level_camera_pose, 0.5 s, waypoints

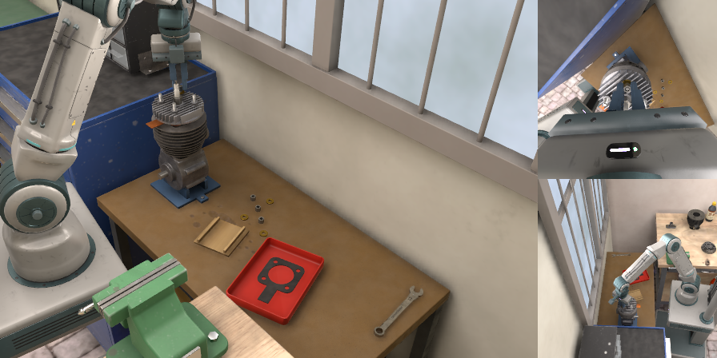R -203 661 1213, 0 100 1, 99 0 15, 12. Base. Camera 943, 1 61 79, 100 -2 0
R449665553500600501599500515012 B500500500

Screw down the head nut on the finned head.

R449666553499600501556501417000
